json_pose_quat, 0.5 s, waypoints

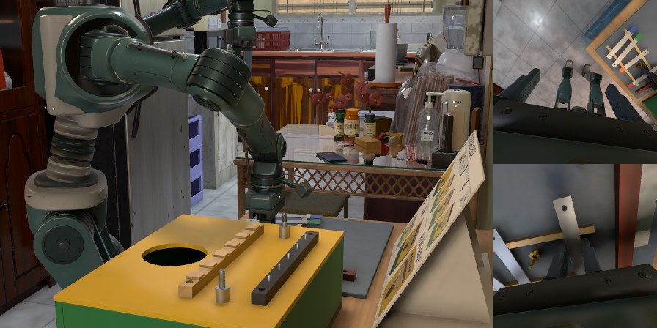R 357 -270 29, 0 0 -100, -51 -86 0, 23. L 395 133 349, 0 0 -100, 0 -100 0, 110. Base. Camera 36 -1523 498, 21 95 -22, 98 -22 -1
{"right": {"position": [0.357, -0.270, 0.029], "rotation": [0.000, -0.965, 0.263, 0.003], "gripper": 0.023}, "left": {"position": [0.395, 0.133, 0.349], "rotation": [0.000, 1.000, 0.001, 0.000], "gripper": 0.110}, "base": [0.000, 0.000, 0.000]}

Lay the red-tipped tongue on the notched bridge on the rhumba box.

{"right": {"position": [0.352, -0.286, 0.096], "gripper": 0.015}}
